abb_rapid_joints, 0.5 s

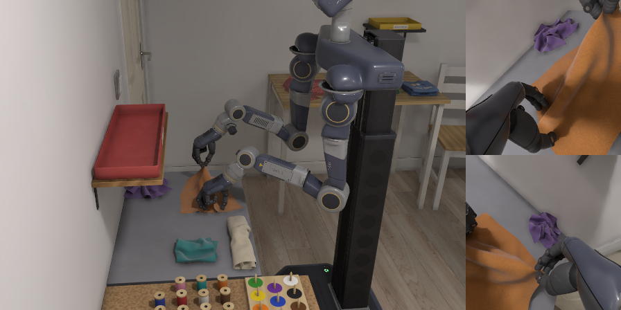R joints 27 8 -41 111 -1 -78 10, 468 -133 91, 4 0 -100, 99 10 4, 0, tips 16 42 123, 24 55 125, 6 53 124, -10 43 56, -22 42 51. L joints -21 1 -6 100 -12 -65 20, 444 54 16, 3 -1 -100, -99 15 -3, 47, tips 14 -15 124, 24 -77 125, 6 -77 125, -10 -40 66, -21 -39 59. Torso joints 580. Base. Camera 524 1514 942, -9 -89 -44, -100 10 0
T_ROB_R: MoveAbsJ [27.1,8.4,-41.1,110.6,-0.8,-78.0,9.8], vmax, fine, tool0;
T_ROB_R: g_MoveTo 0.0;
T_ROB_R: Set_thumb [16.1,42.3,122.6];
T_ROB_R: Set_index [23.6,54.7,125.1];
T_ROB_R: Set_middle [5.7,53.3,123.8];
T_ROB_R: Set_ring [-9.9,42.8,56.1];
T_ROB_R: Set_little [-21.8,41.6,51.1];
T_ROB_L: MoveAbsJ [-21.0,1.5,-5.6,100.3,-12.1,-65.1,19.6], vmax, fine, tool0;
T_ROB_L: g_MoveTo 46.7;
T_ROB_L: Set_thumb [14.3,-15.4,124.3];
T_ROB_L: Set_index [23.8,-77.1,125.5];
T_ROB_L: Set_middle [6.3,-77.2,124.9];
T_ROB_L: Set_ring [-9.7,-39.9,65.9];
T_ROB_L: Set_little [-21.2,-39.0,59.1];
Set_torso [579.6];
Set_base [0.0,0.0,0.0];

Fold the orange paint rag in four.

T_ROB_R: MoveAbsJ [27.1,8.4,-41.1,110.6,-0.8,-78.1,9.9], vmax, fine, tool0;
T_ROB_R: Set_thumb [17.1,56.8,116.6];
T_ROB_R: Set_index [21.7,45.1,121.3];
T_ROB_R: Set_middle [5.4,45.5,119.9];
T_ROB_R: Set_ring [-10.0,42.9,56.4];
T_ROB_R: Set_little [-20.9,41.7,51.9];
T_ROB_L: MoveAbsJ [-21.0,1.0,-5.6,99.9,-12.4,-64.0,19.9], vmax, fine, tool0;
T_ROB_L: g_MoveTo 21.4;
T_ROB_L: Set_thumb [15.4,-30.8,123.2];
T_ROB_L: Set_index [22.6,-68.0,124.3];
T_ROB_L: Set_middle [6.3,-68.1,123.4];
T_ROB_L: Set_ring [-9.7,-39.9,60.4];
T_ROB_L: Set_little [-20.7,-39.3,54.2];
